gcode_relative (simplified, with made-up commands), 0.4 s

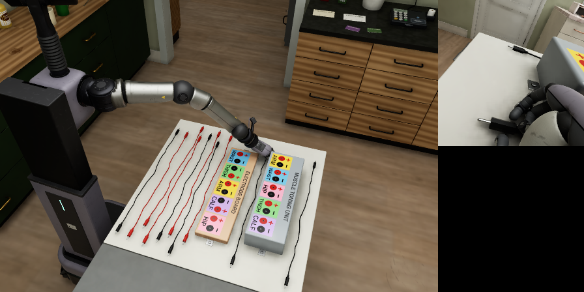R 341 -739 -1, 45 -13 -88, -29 -96 0, 12, tips 14 22 91, 14 57 92, 5 36 63, -9 34 56. Base. Camera -842 -940 1185, 68 25 -69, 35 -94 1

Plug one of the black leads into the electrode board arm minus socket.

G91 G1 X0.0 Y0.0 Z0.0 A0.0 B0.0 C0.0 S5.7
M100 (thumb) -0.3 4.5 0.5
M100 (index) 0.3 -5.4 0.3
